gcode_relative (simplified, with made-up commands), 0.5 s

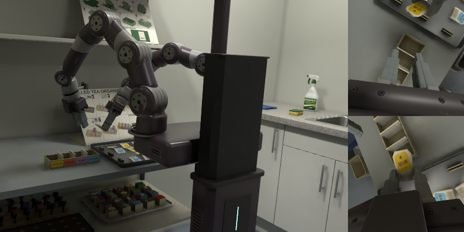R 472 157 137, -9 56 -82, 93 -25 -27, 30. L 451 273 168, 18 -37 -91, -93 -36 -4, 28. Base. Camera -887 774 475, 79 -58 -18, -58 -81 5

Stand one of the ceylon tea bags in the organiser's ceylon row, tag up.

T1 G91 G1 X27.6 Y46.0 Z21.0 A11.0 B-30.6 C18.2 S27.7
T2 G91 G1 X8.3 Y3.6 Z28.0 A-14.7 B15.5 C41.8 S27.8
